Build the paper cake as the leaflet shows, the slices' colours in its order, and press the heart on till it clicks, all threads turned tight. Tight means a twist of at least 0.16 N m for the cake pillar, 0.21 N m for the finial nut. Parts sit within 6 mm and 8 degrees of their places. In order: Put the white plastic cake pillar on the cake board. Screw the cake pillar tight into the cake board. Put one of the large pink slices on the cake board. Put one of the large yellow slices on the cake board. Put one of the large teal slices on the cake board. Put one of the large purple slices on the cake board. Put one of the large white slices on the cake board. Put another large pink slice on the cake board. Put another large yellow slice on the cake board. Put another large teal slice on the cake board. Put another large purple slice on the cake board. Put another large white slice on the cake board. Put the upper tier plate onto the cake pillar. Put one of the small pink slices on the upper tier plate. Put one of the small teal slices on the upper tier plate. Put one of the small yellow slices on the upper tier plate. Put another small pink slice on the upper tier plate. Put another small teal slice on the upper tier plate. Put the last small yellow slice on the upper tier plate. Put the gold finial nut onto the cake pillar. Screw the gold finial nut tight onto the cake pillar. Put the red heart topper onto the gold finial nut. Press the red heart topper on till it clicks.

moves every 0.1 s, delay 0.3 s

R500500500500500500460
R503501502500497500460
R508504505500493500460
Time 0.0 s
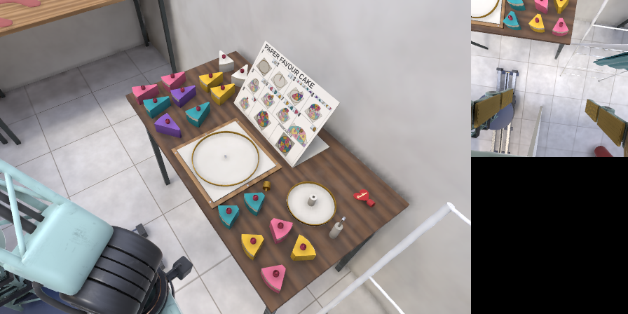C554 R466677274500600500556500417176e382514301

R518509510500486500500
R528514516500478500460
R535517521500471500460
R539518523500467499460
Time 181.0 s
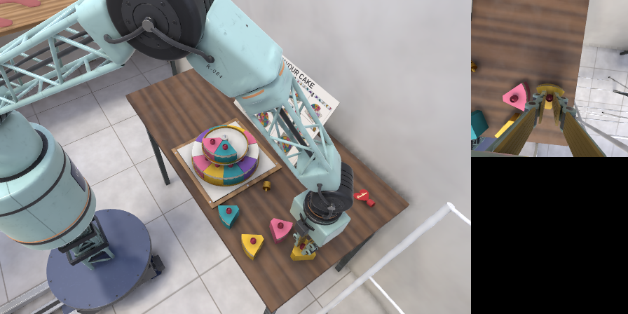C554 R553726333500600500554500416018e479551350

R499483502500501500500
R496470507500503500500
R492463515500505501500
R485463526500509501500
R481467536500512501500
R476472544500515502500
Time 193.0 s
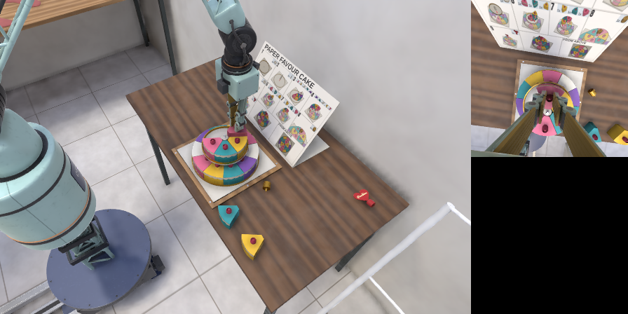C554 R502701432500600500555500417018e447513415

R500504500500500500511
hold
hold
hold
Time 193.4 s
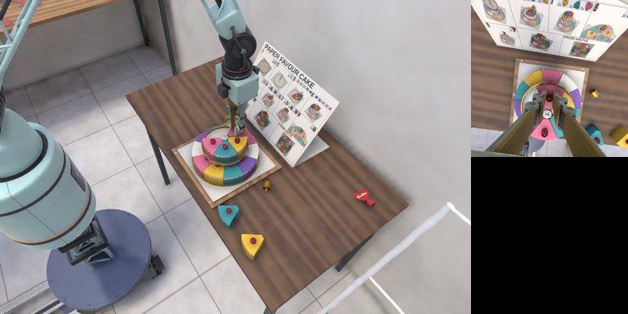C554 R502704432500600500555500417018e449515415

hold
hold
hold
hold
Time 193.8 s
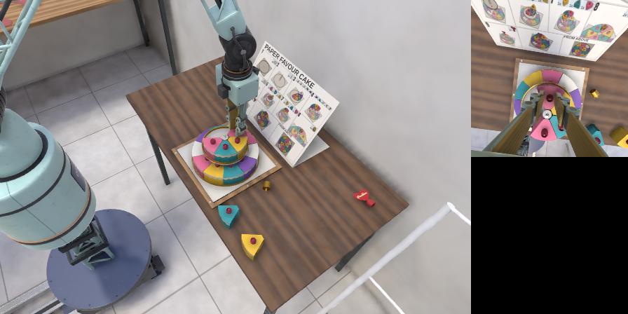C554 R502704432500600500555500417029e449515415

R500493500
R500484498
R499476489
R498474478500500500509
R497482464500501500500
R496492453
R496503445500502501500
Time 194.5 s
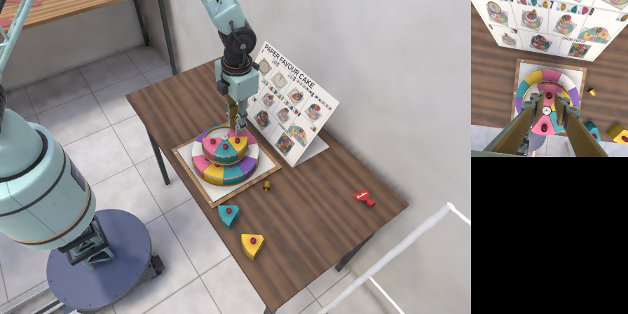C554 R502697429500600500556500417029e444509411

R495509441
R495514440499502500500
R494518441
R495521442498501500500
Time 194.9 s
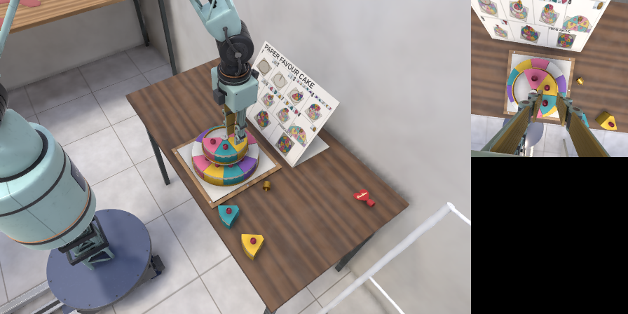C554 R500694409500600501554501416038e444506396

R495524444498502500500
R496528448
R496529454
R497527464497501500500
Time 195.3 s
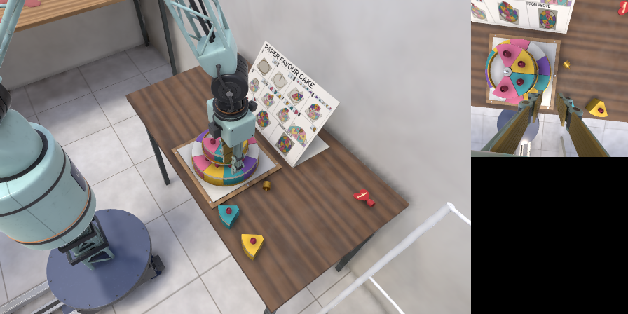C554 R498702384500600502552502415038e450511380

R497522473
R498516484
R499512492
hold
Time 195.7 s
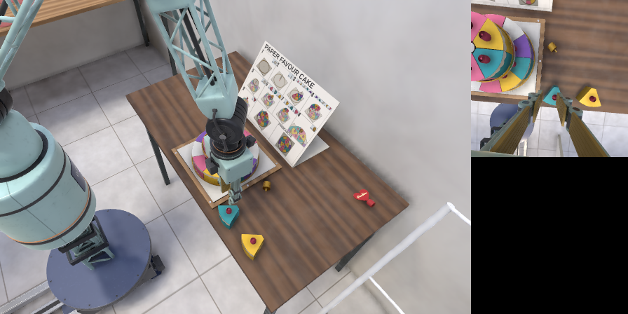C554 R496713367500600502551501414038e457518368

R500502500499500500500
R500500500
hold
hold
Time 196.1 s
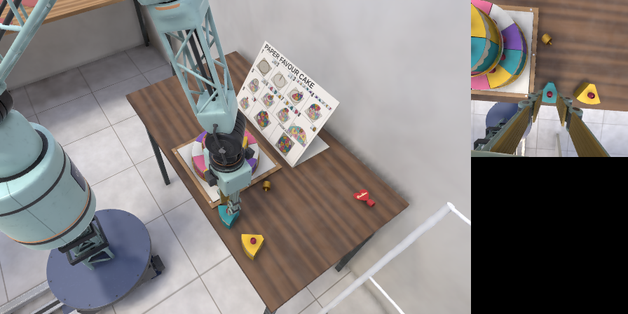C554 R496717363500600500550500414038e459520367

hold
R500506500
R500512500
R500518500
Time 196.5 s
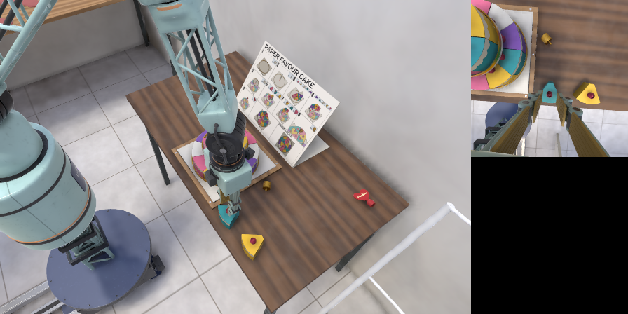C554 R496717363500600500550500414038e459521367

R500519499
R500515499
R500508500
R500503501
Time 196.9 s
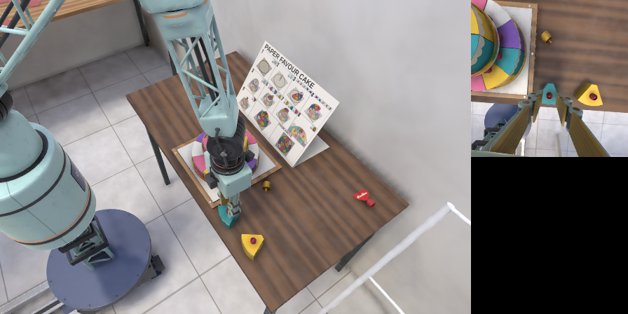C554 R496723363500600500550500414038e464526367

R500501500
hold
R500500500500500500477
hold
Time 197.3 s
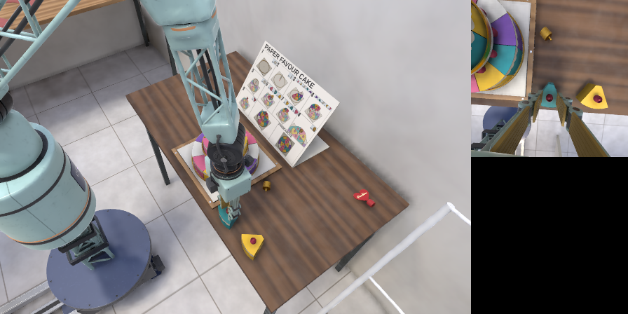C554 R496726363500600500550500414038e465528367

hold
hold
hold
R500500500500500500494
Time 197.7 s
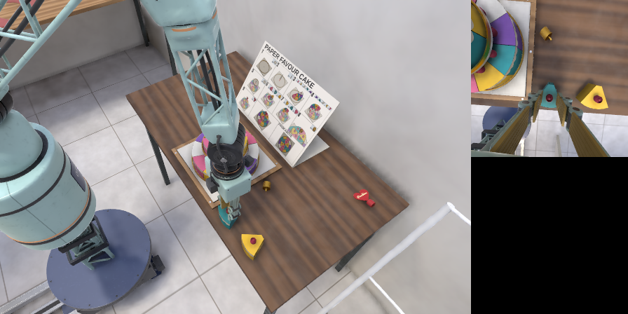C554 R496726363500600500550500414029e465528367

hold
hold
hold
hold
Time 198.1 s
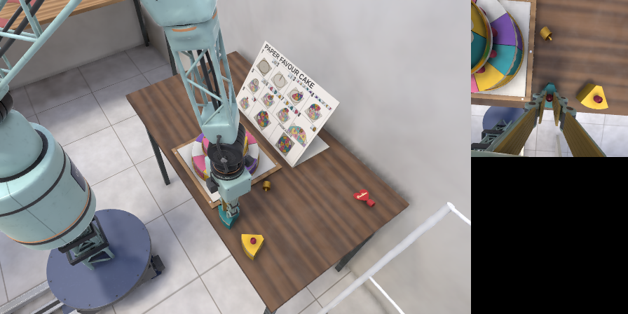C554 R496726363500600500550500414018e465528367

R500491500
R500480500
R499462500
R499450500500501500500
R499444505500505501500
R499448513500510501500
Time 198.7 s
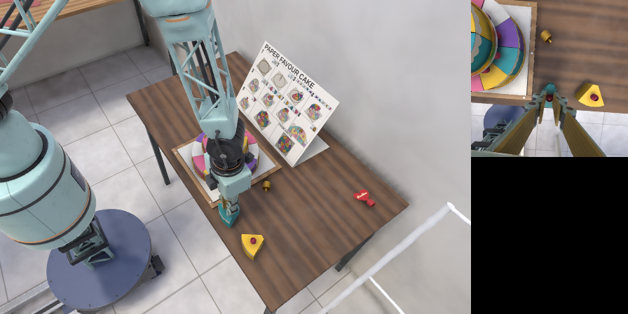C554 R496718363501600500550500414018e459521367

R499459524500517501500
R497468534500524501500
R497476541501530501500
R497481545501533501500
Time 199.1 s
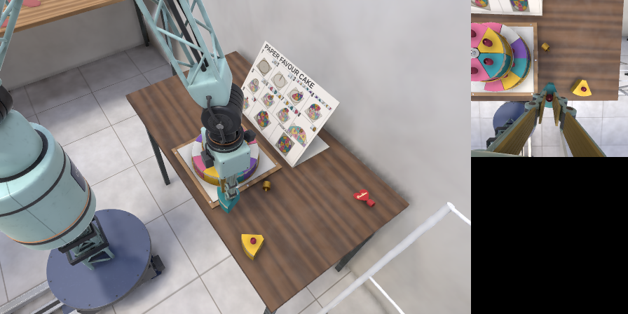C554 R495696368501600500537499407018e443505373

R497485546502533501500
R497487546502533501500
R496488546502534500500
R496490546502534500500
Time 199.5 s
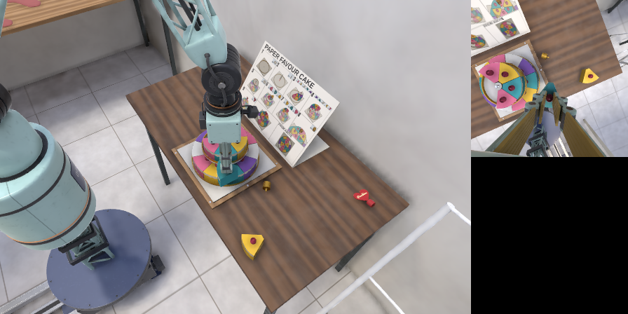C554 R494688386501600498492499400018e436500385

R496492546502533500500
R497494546502533501500
R497496546502534501500
R497499546502534500500
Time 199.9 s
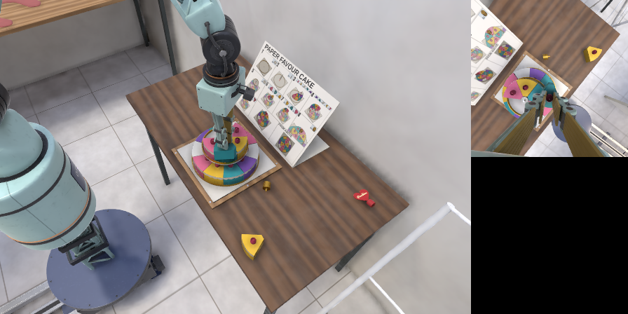C554 R492683405501600498445499416018e431497397

R496501546502533500500
R496504545502532500500
R497506542502531500500
R498509534502525500500
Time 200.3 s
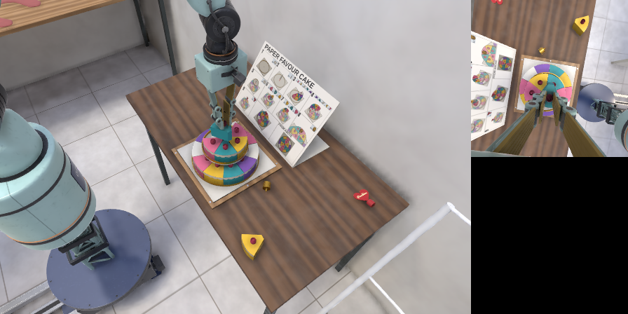C554 R491682425500600498412500453018e430498408

R498510526502519500500
R499510516502511500500
R499507508502506500500
R500505502
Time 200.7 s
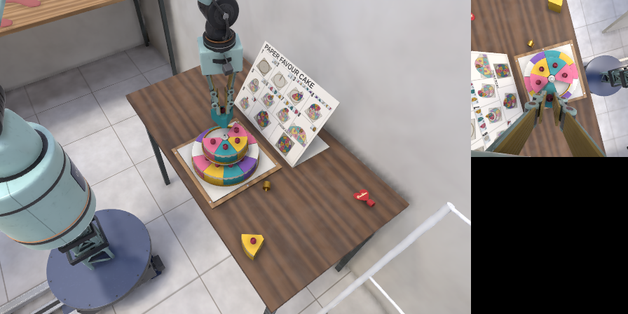C554 R490685439500600499401500488018e431501417

R500502500
hold
hold
R500504499
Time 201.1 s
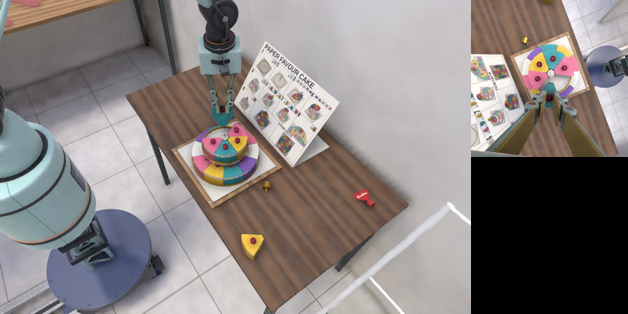C554 R490687441500600500400500494018e432502418

R501509498
R501515497
R501519495
R501521494
R502521493
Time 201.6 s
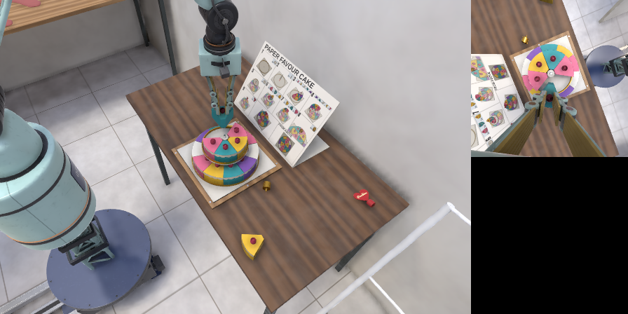C554 R490690441500600500400500494018e435504418

R501517495
R501514497
R500511499
R500510500
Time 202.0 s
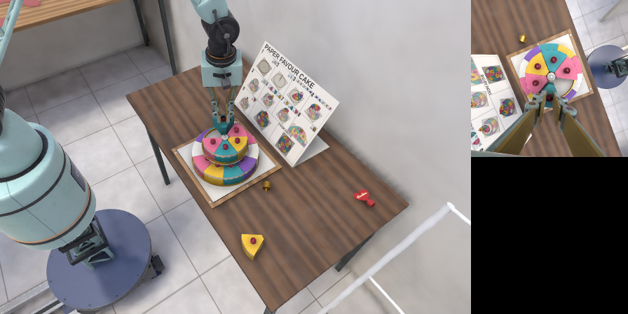C554 R491698438499600500400499494018e441509419

R500506500
R501504500500499500511
hold
R500501501500500500500
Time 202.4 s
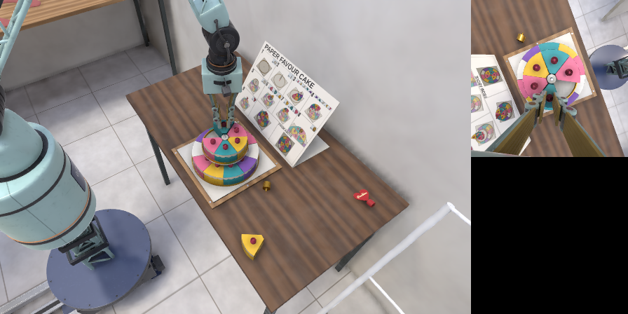C554 R491703438500600500400500494018e444512420

hold
hold
hold
R500492499
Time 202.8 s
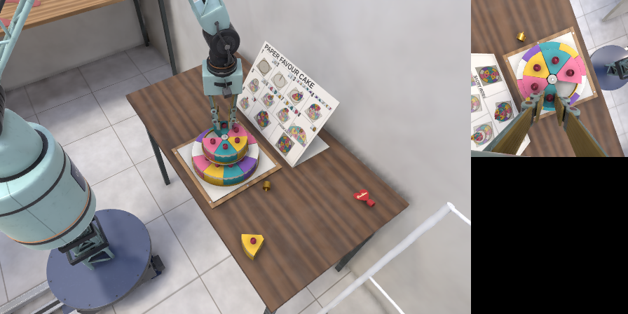C554 R491704438500600500400500493029e444512420

R500484497500498500500
R502476488500494500500
R506474478500488500509
R509482464500480500500
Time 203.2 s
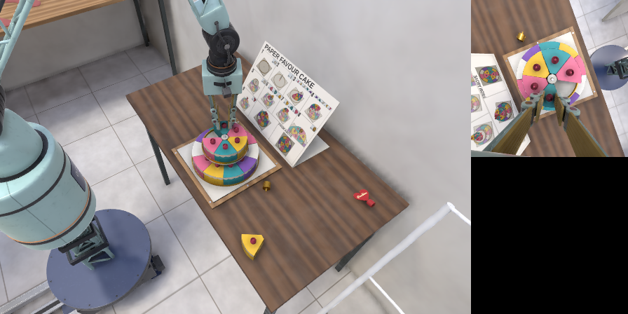C554 R491702438500600500400500493029e442510419

R512492454500474500500
R513502446499470501500
R513505444499469500500
R513508445499469500500
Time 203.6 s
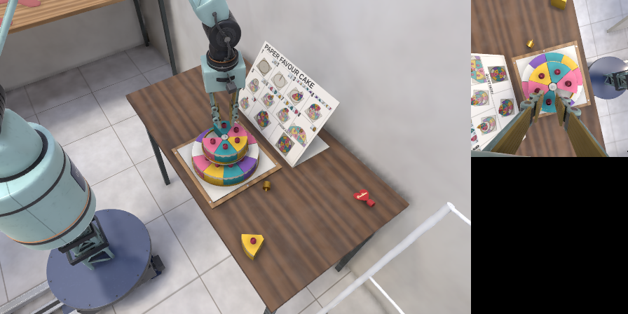C554 R493693426501600501404501471038e439505408

R513509445498469500500
R514511444498469499500
R514513444498469499500
R513515443498469499500
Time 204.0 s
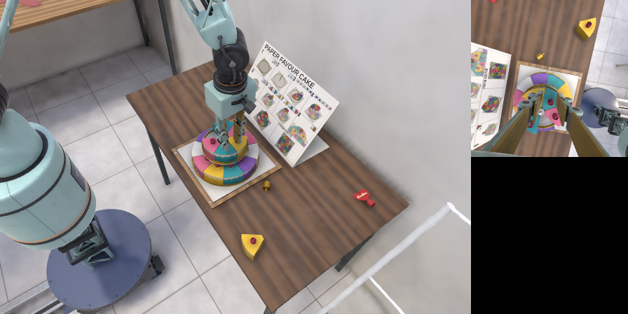C554 R499695403499600502427501431038e445507393

R514518444498469499500
R514519443498468499500
R514522443498468499500
R514523443498469499500
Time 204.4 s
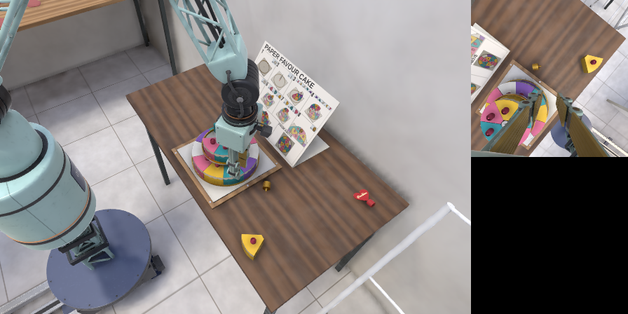C554 R505701380499600502466502406038e451512377

R513523444497470499500
R512521449497472498500
R510518458498476498500
R507513469498482499500
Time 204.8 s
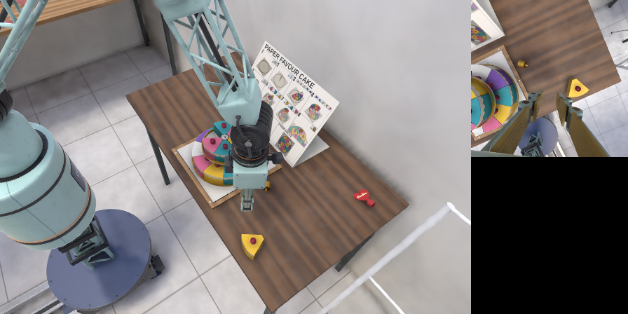C554 R511710356499600502512502401038e459521360

R505509479498489499500
R503505489498494499500
hold
hold
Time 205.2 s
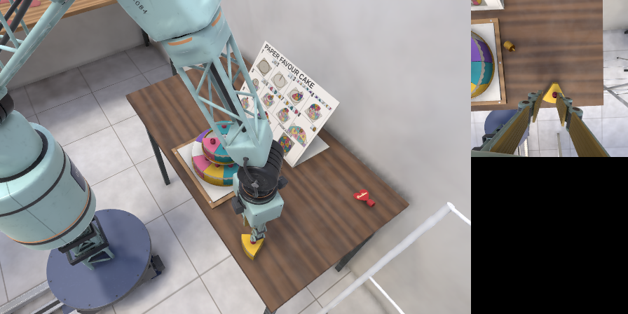C554 R514716339499600502543502410038e462527351

hold
hold
R500506500
R500513500
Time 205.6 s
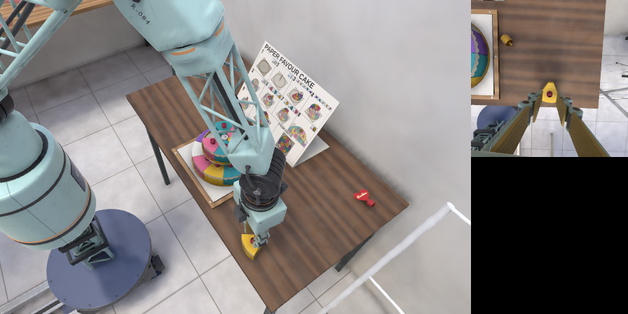C554 R515717338500600501546501411038e462528350

R500519500
R500520500
R500515500
R500509500
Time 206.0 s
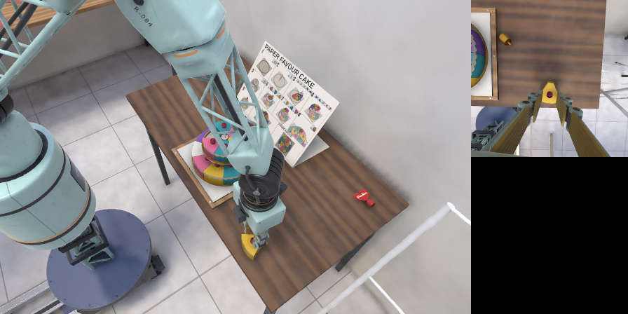C554 R515721338500600500546500411038e465531350

hold
hold
hold
R500500500500500500477
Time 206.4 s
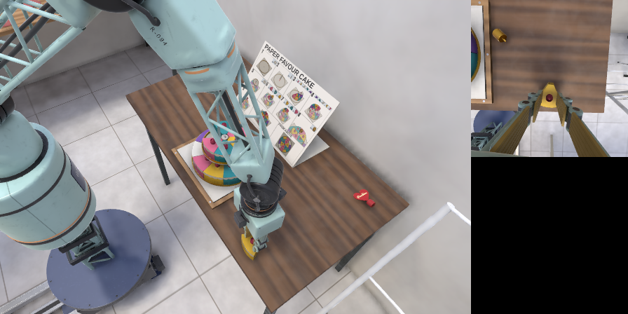C554 R515726338500600500546500411038e467534349

hold
hold
hold
hold
R500500500500500500494
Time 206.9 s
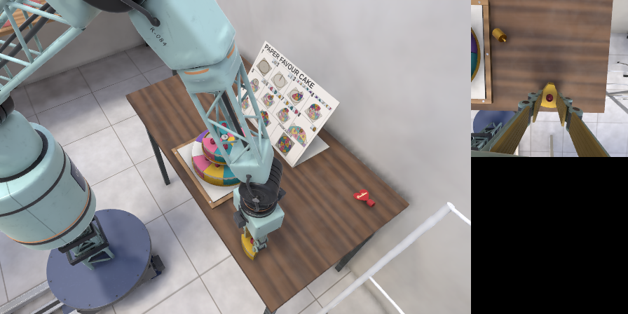C554 R515726338500600500546500411033e467534349

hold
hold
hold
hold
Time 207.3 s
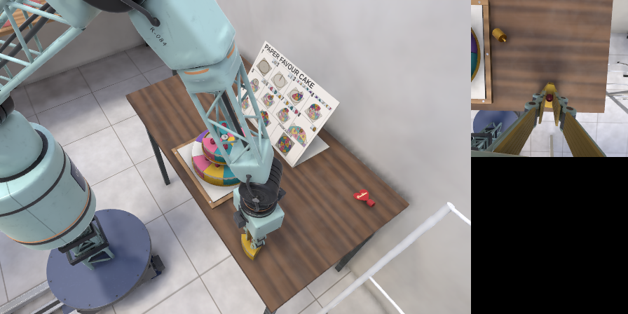C554 R515726338500600500546500411018e467534349

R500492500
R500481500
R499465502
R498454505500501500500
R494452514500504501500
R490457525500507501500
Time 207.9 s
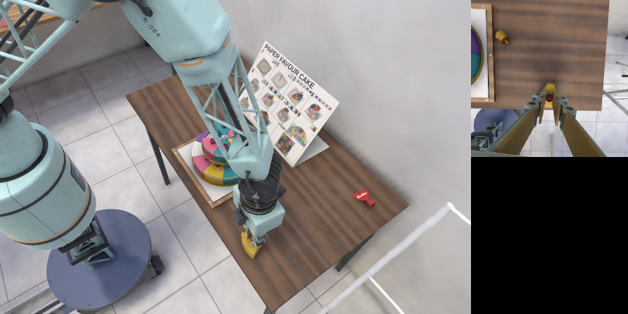C554 R515719338501600500546500411018e463528351

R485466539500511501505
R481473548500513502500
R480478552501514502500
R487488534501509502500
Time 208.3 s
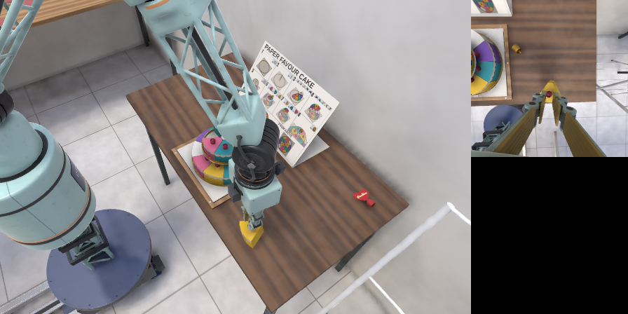C554 R511700348502600499536499407013e451514360

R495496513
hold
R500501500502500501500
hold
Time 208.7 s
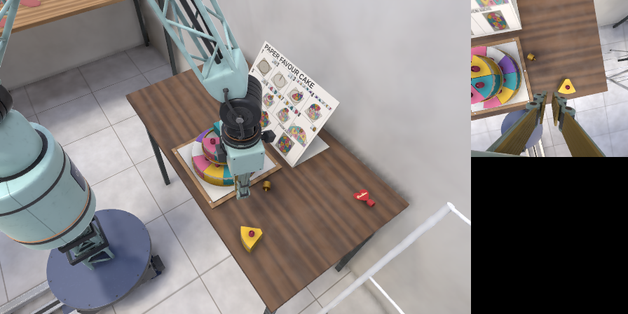C554 R505694362501600498524498403014e445507370

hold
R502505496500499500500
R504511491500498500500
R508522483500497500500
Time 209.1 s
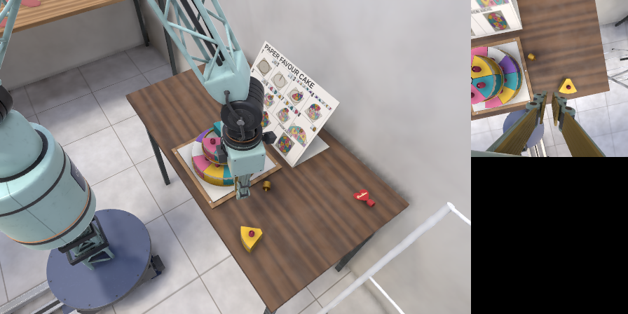C554 R505694362500600500524500403014e446508369

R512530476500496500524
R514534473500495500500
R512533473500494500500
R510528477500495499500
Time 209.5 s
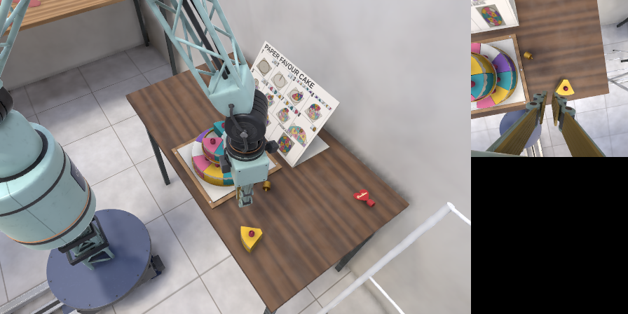C554 R508703355500600500528500404014e452514364

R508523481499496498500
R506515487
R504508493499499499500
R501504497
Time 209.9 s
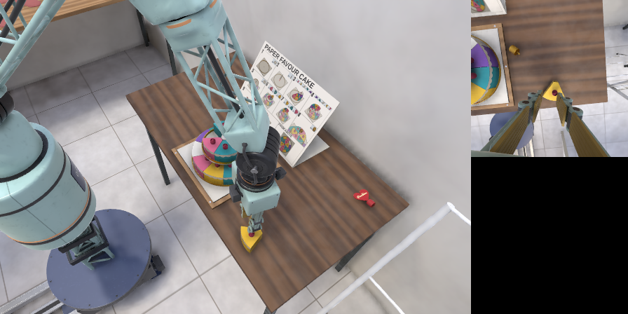C554 R513715345499600501535501406038e461525356

R500502499
hold
R500499500
hold
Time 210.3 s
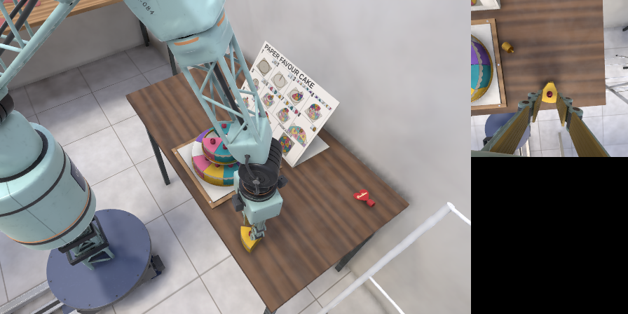C554 R514718344499600500536501407038e463527354

hold
R500506500
R500512500
R500519500500499500500
R500519500
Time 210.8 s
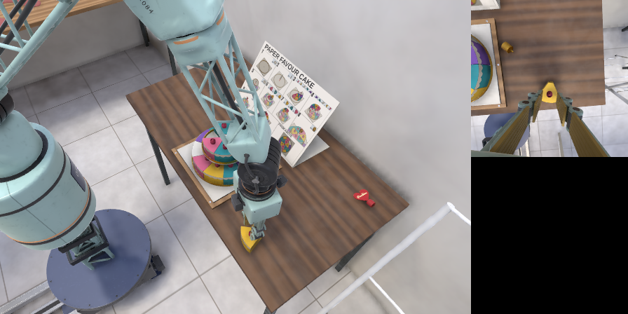C554 R514718344500600500536500407038e463527354

R500515500
R500509500
hold
hold
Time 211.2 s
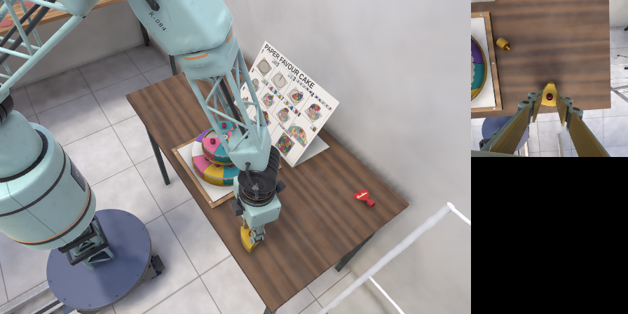C554 R514726344499600500537500407038e467533354

hold
R500500500500500500476
hold
hold
hold
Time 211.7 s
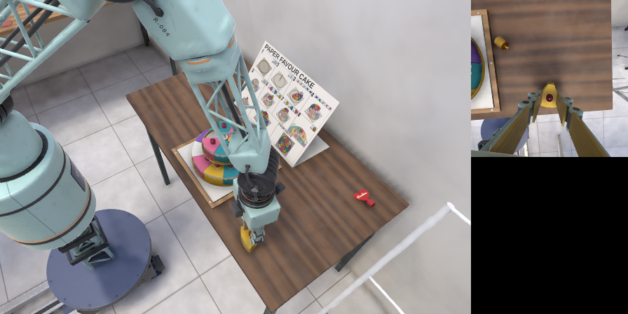C554 R514726344500600500537500407038e468533354

hold
hold
R500500500500500500494
hold
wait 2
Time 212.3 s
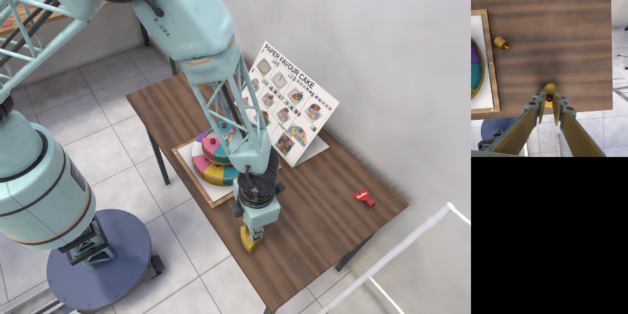C554 R514726344500600500537500407018e468533353

hold
R500491500
R500479500500500499500
R499462502500501499500
R497451507500502500500
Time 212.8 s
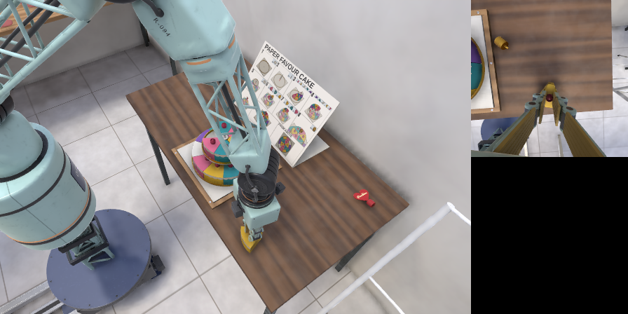C554 R514725344500600500537500407018e467533354

R492450518500505501500
R488456529500508502500
R483466543500511502500
R479473552501513502500
